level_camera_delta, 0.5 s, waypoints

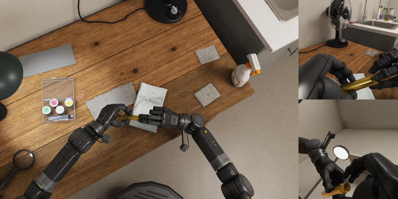R 81 1251 322, -97 19 17, -22 -96 -16, 30, tips 15 24 124, 24 69 125, 6 69 125, -10 41 64, -21 39 58. L 22 1261 332, 72 69 9, -10 24 -97, 12, tips 15 -32 124, 24 -61 125, 6 -57 125, -10 -43 56, -22 -42 50. Camera 1426, 8 95 30, 100 -8 0

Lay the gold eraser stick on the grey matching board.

R499500501593481483499t500499501i500500500m500500500r500499502l501500502 L500500500500500500488t502484495i499508497m500508496r500501500l500500500
